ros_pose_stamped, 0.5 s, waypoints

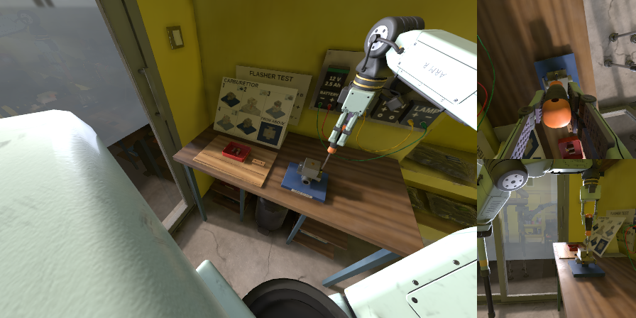R 736 106 1059, 0 -1 -100, -100 -4 0, 32. Base. Camera 215 57 1351, 53 50 -69, 69 -73 0
pose: {position: {x: 0.7360, y: 0.1064, z: 1.0589}, orientation: {x: 0.721, y: -0.693, z: 0.003, w: 0.002}}
gripper: {position: 0.0320}
base: {forward: 0.0000, left: 0.0000, turn_left: 0.000}

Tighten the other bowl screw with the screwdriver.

pose: {position: {x: 0.7384, y: 0.1065, z: 1.0631}, orientation: {x: 0.951, y: -0.309, z: 0.005, w: 0.001}}
gripper: {position: 0.0216}
